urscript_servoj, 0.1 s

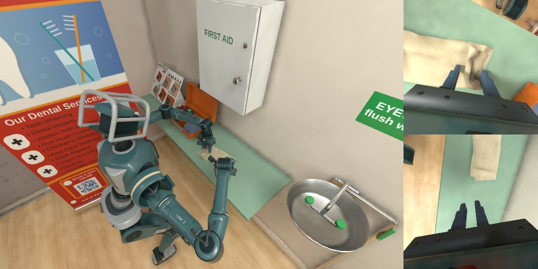R joints 111 83 -98 126 -87 71 -75, 416 -294 122, 41 24 -88, 77 43 47, 20. L joints 87 8 -87 79 87 -92 81, 476 -22 28, 0 0 -100, -17 99 0, 47. Torso joints 265. Base. Camera -4 -684 935, 41 60 -69, 81 -59 -4
servoj([1.9340, 1.4504, -1.7128, 2.2040, -1.5182, 1.2408, -1.3149]) # right
rq_move(209) # right
servoj([1.5221, 0.1431, -1.5172, 1.3830, 1.5136, -1.6122, 1.4103]) # left
rq_move(146) # left
set_torso([0.265])
set_base([0.000, 0.000, 0.0000])

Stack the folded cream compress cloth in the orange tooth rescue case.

servoj([1.5086, 0.1447, -1.5243, 1.3799, 1.5023, -1.6003, 1.4064]) # left
set_base([0.000, 0.000, 0.0005])
